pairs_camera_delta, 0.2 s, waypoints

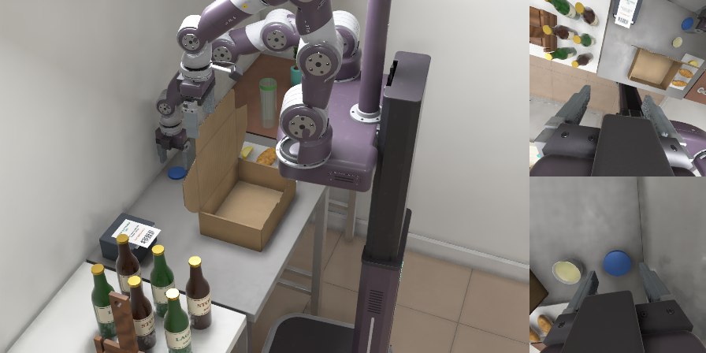R -284 -48 2255, 2 77 63, -91 -25 32, 76. L -149 -132 1653, 1 77 64, 28 -62 74, 94. Base. Camera 1443, 0 -77 -63

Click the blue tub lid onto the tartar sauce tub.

R: position x=+0 y=+21 z=+16 rotation rx=+0.1 ry=-0.2 rz=+0.3 | L: position x=+0 y=+0 z=+0 | base forward=+0 left=+0 turn_left=+0.0
